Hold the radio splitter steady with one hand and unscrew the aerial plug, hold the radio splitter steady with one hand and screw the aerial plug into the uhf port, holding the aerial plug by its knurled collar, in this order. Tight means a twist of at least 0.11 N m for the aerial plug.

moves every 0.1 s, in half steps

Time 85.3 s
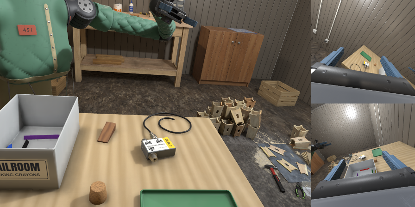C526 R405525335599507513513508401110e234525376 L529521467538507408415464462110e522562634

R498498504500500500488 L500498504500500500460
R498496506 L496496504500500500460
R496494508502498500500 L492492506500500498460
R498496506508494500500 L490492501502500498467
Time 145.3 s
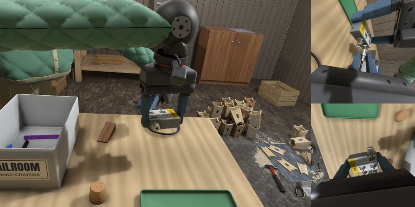C526 R513570364500600496406499466075e386524354 L501570375473541413442421481017e530595538

L504502502539498390504
L504500502537500390500
R496498500 L506496502537500390500
L506496502539500390500e501402422
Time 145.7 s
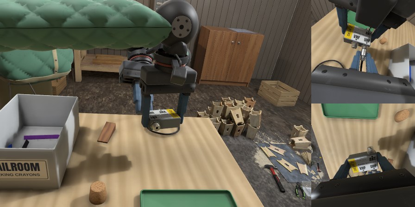C526 R513570364500600496406499466075e386524354 L502571376523567430406497467017e537567526

L508494502539500392500
L508492504539500394500
L506490504534500404500
L504490502527500423500
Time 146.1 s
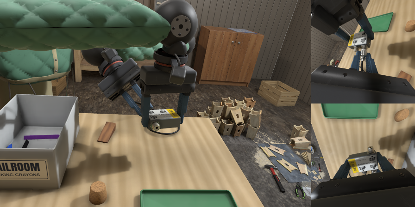C526 R513570364501600496405500467075e386524354 L504570376571546447435572476017e535547510

R498500502 L502492502517500453510
L502494502504500492508
L500498502492500528500
L496504502478502565500
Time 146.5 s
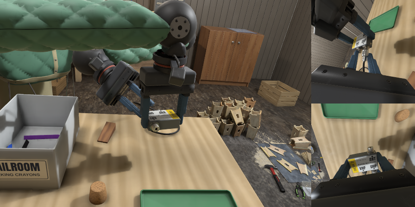C526 R513570364501600496406500467075e386524354 L504569376576541449443579479028e534544508

L494504500468502592500
L494504500464502604500
L490502499461502610500
L488500499461502610500
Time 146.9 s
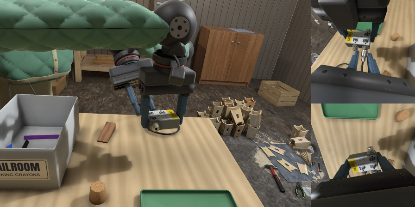C526 R513570364501600496406500467075e386525354 L503570376534567434407514467025e537563522

R498494502 L488496499459502612500
L490496497461502610500e474632563
L492494498461502610500e459640552
R498496500 L492492498461502608500
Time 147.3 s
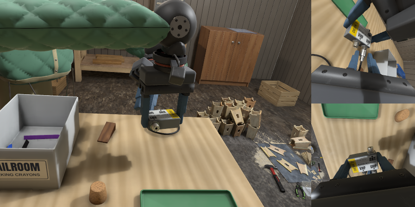C526 R513570364501600496406500466075e386524354 L501570375481551416429434475025e533589536

L492490500462500604500
L496492500471500580500
L498494500481500553500
L498494500488500525500
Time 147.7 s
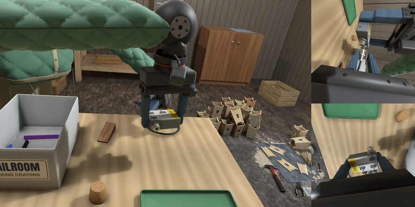C526 R513570364501600496406500466075e386524354 L501568375461515409479402493025e522610541

hold
L496496500498500502500
R498496502
L496498502502500498485
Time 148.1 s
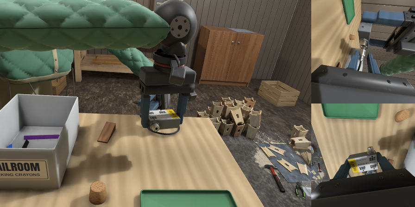C526 R513570364501600496406500467075e386524354 L501569375460511409483402495025e521612541

L498498502507500484500
L498498500512500465500
L498498500522498433500
L500502502530498408500
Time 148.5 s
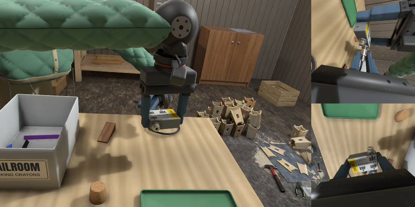C526 R513570364500600496406499466075e386524354 L501569375467530411457411485017e527601540

R498496502 L502502502534500396500
L504502502537500392504
R496498500 L504500502539500392500
L506498502539500392500
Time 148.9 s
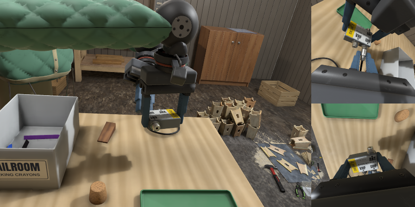C526 R513570364500600496406499466075e386524354 L502571375509566425409475468017e537573529

L506494502537500392500e501402422
L508492504539500392500
R498498502 L508492504538500396500
L506490502536500400500
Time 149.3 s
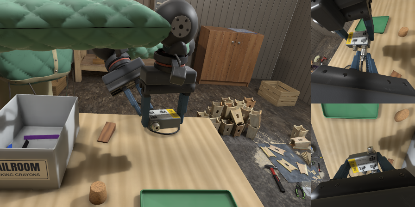C526 R513570364501600496406500467075e386524354 L504570376561555443423557472017e536551513

L504490502527500423500
L502492502517500455510
L502496502502500494508
L498500502490502529500
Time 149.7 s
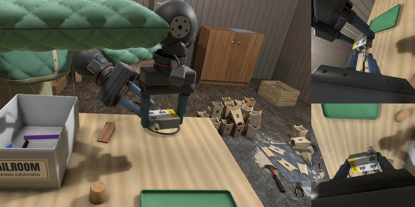C526 R513570364501600496406500467075e386525354 L504569376579536450449584481028e534541506

L494504502478502565500
L492502500468502590500
L492504500463502606500
L490502499461502608500
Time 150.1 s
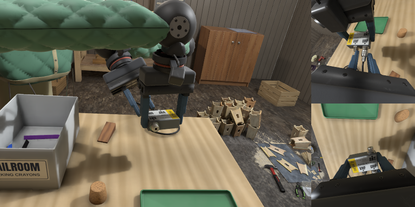C526 R513570364501600496406500467075e386525354 L503570376547563439412535469025e537556518

L490500499461502612500e496624572
R498496502 L488496499461502612500
L490494499459502614500
L490492499459502612500
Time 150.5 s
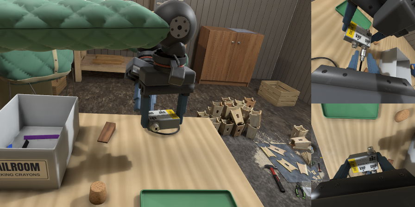C526 R513570364501600496406500466075e386525354 L501570375493560420417451471025e535581533

L492492498459500610500
L494490498462500602500
L496490500471500578500
L498494502481500551485
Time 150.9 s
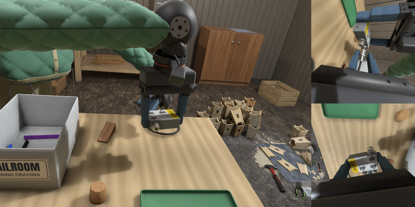C526 R513570364501600496406500466075e386525354 L501569375463520409471405490025e525606541

L498494500495500512500
L496498500508500474500
L496498500520500437500
R498498502 L498502502532500410500
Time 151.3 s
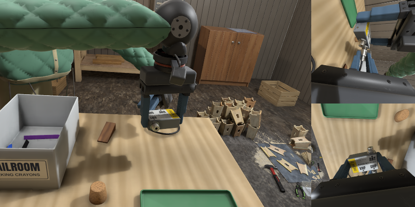C526 R513570364500600496406499466075e386524354 L501570375467530411457411486017e528600540

R500496502 L502502502536500396500
L504502502537500392504e534384442
L504500502537500392500
R498498500 L506498502539500392500
